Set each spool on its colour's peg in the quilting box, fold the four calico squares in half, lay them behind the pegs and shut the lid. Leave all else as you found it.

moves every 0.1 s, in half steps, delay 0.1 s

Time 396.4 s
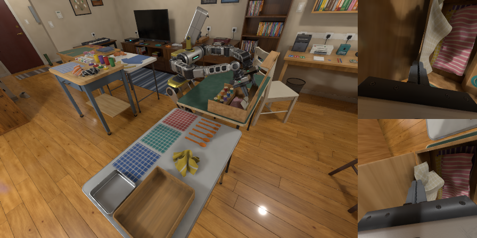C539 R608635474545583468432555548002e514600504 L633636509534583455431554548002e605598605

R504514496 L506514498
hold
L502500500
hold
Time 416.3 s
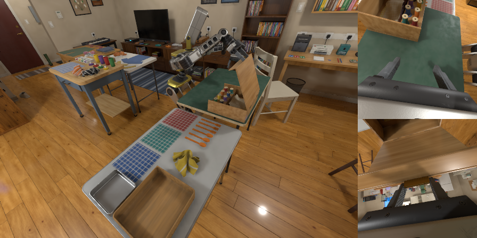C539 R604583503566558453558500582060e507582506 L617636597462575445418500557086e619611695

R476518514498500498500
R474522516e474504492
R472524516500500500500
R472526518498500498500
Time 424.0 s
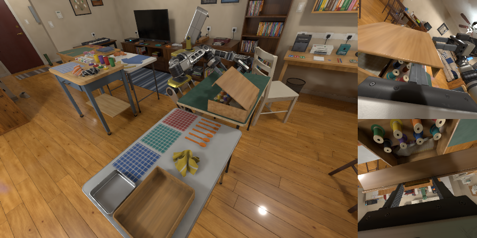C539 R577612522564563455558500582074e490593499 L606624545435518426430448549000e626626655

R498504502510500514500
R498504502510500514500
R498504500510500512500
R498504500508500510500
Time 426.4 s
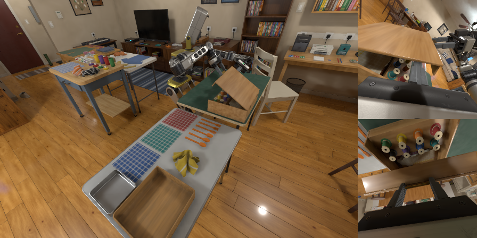C539 R576613522553576462558500582060e493591500 L608625548435518426430449549000e626627657

L521510540
L523512548500500500540
L523514556500500498540
L521514558500502492540e495494550
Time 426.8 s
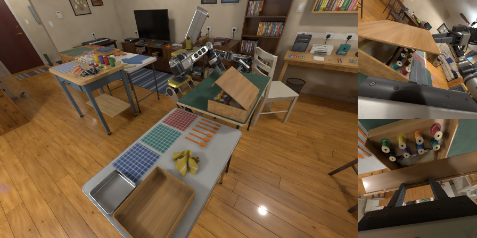C539 R576613522553576462558500582060e493591500 L612627556435518426430449549006e626628665

R496502500 L515514552500504484540e497484544
R494506502 L507512542500504478540
R490512504 L501512538500504474525
R490516504 L499512540500506472500
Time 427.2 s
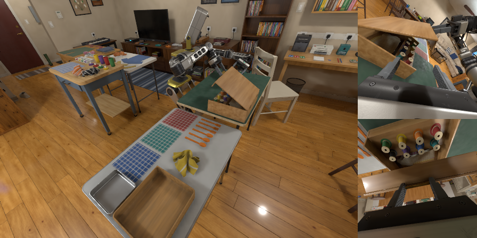C539 R576614523554576462558500582060e492591500 L616630566436523427426454550086e625626674

R488516504 L499512542502506474500
R488518504 L499512540502504474500
R488520506 L499512540500504474500
R486524506 L499512540500504474500
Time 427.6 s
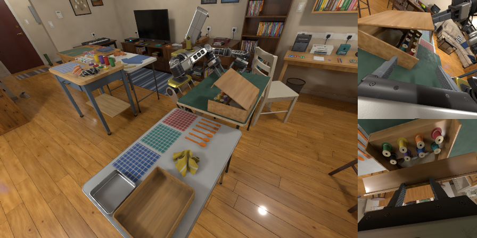C539 R574617524554575462558500582060e491593499 L616633576440538430420471553100e624623682

R486526506e490502500 L499514540500506474500
R486526506 L499512538500506474500
R488526506502500502500 L499512538500504474500
R486530506 L499510536500504476500
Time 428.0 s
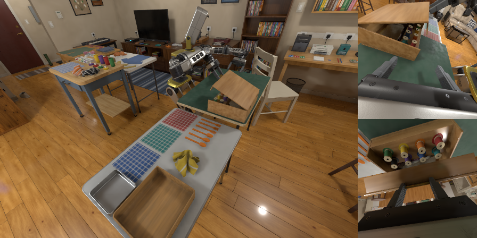C539 R573622525554575462558500582060e490594499 L616635584446549432418487556100e621620689

R488530506 L502508530500504480500
R488532506502500504500 L502506522502502484500
R488532504 L500504512
R488534504
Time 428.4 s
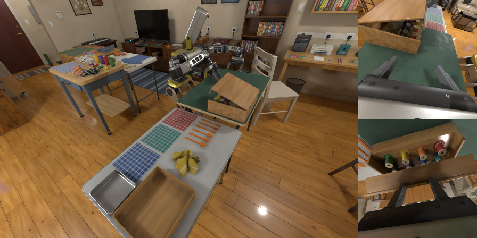C539 R571628527553576462558500582060e489597498 L616637591452557433418499557100e618617695

R490534504
R490534504
R492534502
R492534502
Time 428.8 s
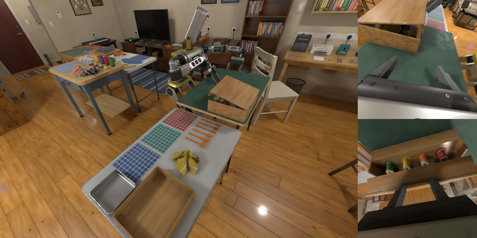C539 R569635528553576462558500582060e488600498 L616638592453558433418500557100e618617696

R494534502
R494532500
R496528500
R496528500502500502500
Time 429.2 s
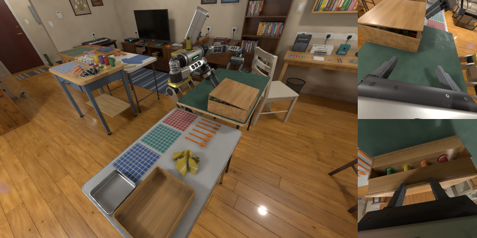C539 R568641528553576462558500582060e488603498 L616637592453558433418499557100e618617696

R496526500
R496524498
R498522498
R498520498e498502500
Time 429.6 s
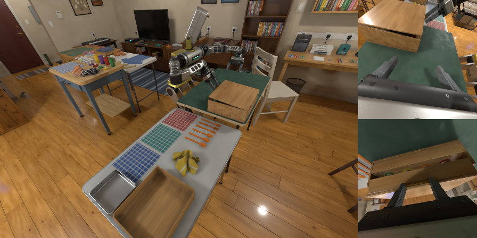C539 R567647529553576463558500582060e488606498 L616637592453558433418499557100e618617696

R498516498
R498514498 L500500500
hold
hold
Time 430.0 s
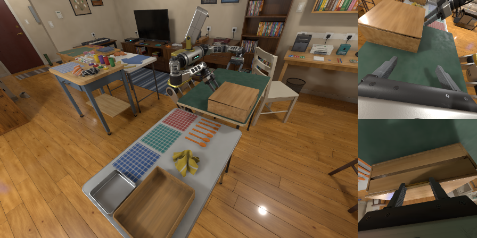C539 R567650529553576463558500582060e488607498 L616637592453558433418499557100e618617696

hold
R498502498
R498504498
R498506498
R498506498
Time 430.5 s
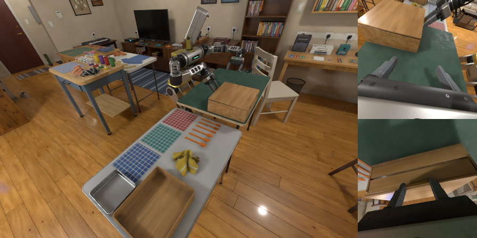C539 R567651529553576463558500582060e488607498 L616637592453558433418499557100e618617696

hold
R498504498
R498506498
hold
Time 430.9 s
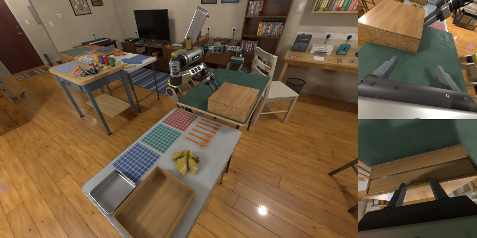C539 R567652529553576463558500582060e488608498 L616637592453558433418499557100e618617696

R498504498
R498504498
R498504498
hold
hold
R500500500500500500500
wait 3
R500500500500500500540
hold
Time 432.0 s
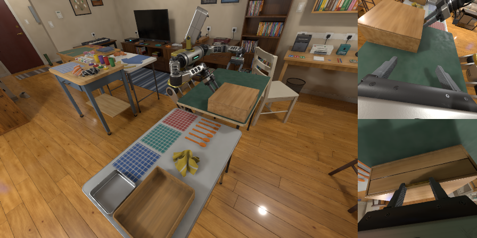C539 R567652529553576463558500582060e488608498 L616637592453558433418499557100e618617696

hold
hold
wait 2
R498500500502500502500
R494498502504500506500
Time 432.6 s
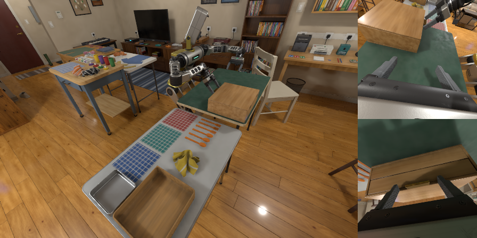C539 R567652529553576463558500582100e488608498 L616637592453558433418499557100e618617696

R492494504506500508500
R492490506506500510500
R492488506506500508500
R492490506506500508500
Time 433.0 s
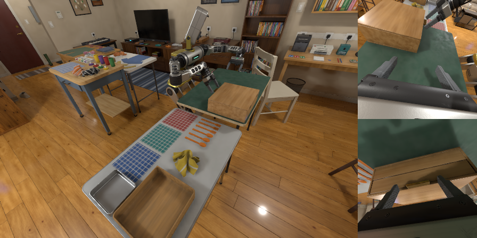C539 R566651530549580466558500582100e488607498 L616637592453558433418499557100e618617696

R490486506506500508500
R490480506504500508500
R490472506504500508500
R488456506506500508500
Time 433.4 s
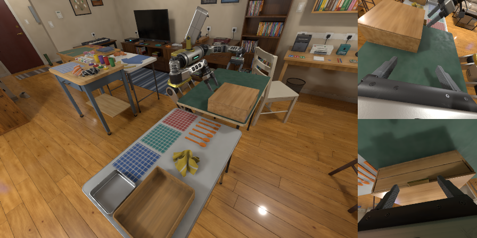C539 R564648531544584469558500582100e488604498 L616637592453558433418499557100e618617696

R484444508508500510500
R482440508508500512500
R484438510508500512500
R484438510508500512500e502462504
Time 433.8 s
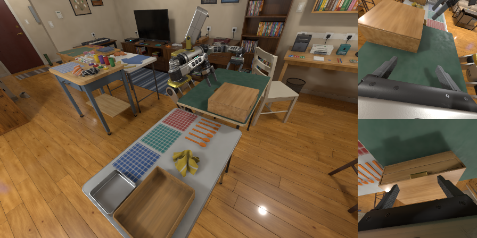C539 R561637532538589473558500582100e488598498 L616637592453558433418499557100e618617696

R486444508508500510500
R488456506506500508500
R492470504504500506500
R496484502
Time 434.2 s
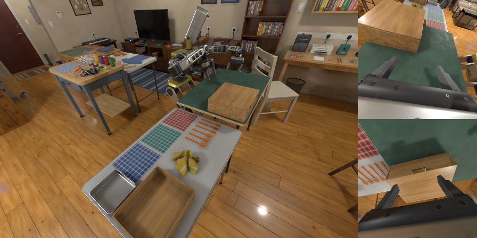C539 R557625534531593478557500582100e489592499 L616637592453558433418499557100e618617696

hold
hold
hold
hold
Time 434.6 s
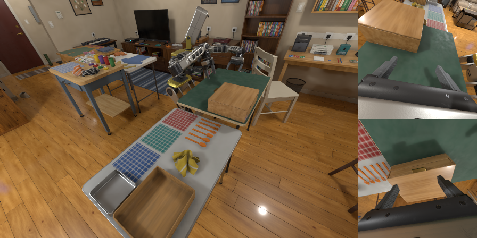C539 R557623534530593479558500582100e489591499 L616637592453558433418499557100e618617696

hold
hold
hold
hold
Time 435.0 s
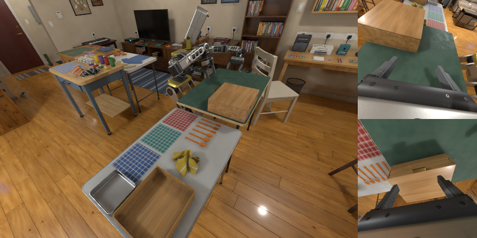C539 R557623534530593479558500582100e489591499 L616637592453558433418499557100e618617696

hold
hold
hold
hold
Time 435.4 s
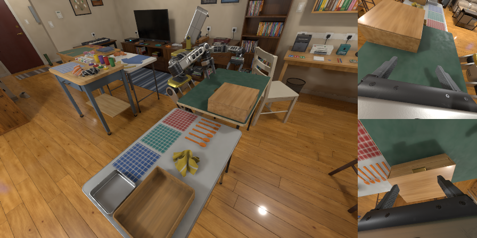C539 R557623534530593479558500582100e489591499 L616637592453558433418499557100e618617696

done
